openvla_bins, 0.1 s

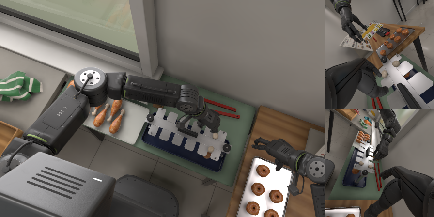R 338 156 798, 1 35 94, -61 -74 29, 81, tips 13 -11 103, 20 88 105, 5 90 105, -9 34 55, -18 33 50. L 163 75 908, 1 35 94, -92 -35 14, 18, tips 13 -18 105, 13 -60 105, 6 -36 62, -8 -35 54, -18 -33 48. Base. Camera 1839, -2 -35 -93

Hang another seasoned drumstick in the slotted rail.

128 128 128 128 128 128 255 128 128 128 128 128 128 128 128 128 128 128 128 128 128 128 110 121 131 129 128 130 57 128 128 128 128 128 128 128 128 128 128 129 129 128 128 129 128 128 128
